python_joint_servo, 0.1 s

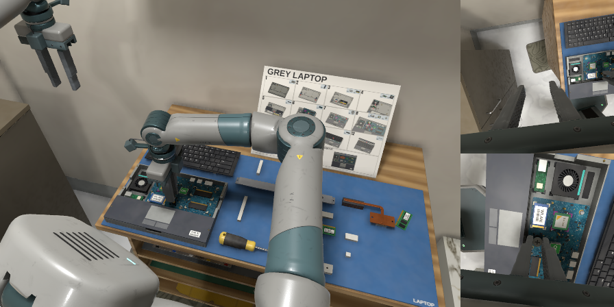R joints 97 11 -97 98 -84 84 7, 553 48 879, 0 0 -100, 98 -18 0, 18. L joints 125 33 -112 60 116 -103 14, 700 337 1154, 0 0 -100, -19 -98 0, 50. Torso joints 608. Base. Camera -56 -180 1696, 69 6 -72, 8 -100 0
right.servo_j([1.695, 0.184, -1.685, 1.703, -1.465, 1.464, 0.120])
right.gripper.move(0.018)
left.servo_j([2.176, 0.572, -1.948, 1.053, 2.019, -1.794, 0.241])
left.gripper.move(0.050)
torso.move(0.608)
base.move(0.000, 0.000, 0.000)

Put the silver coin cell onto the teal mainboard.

right.servo_j([1.691, 0.185, -1.688, 1.706, -1.469, 1.461, 0.121])
right.gripper.move(0.012)
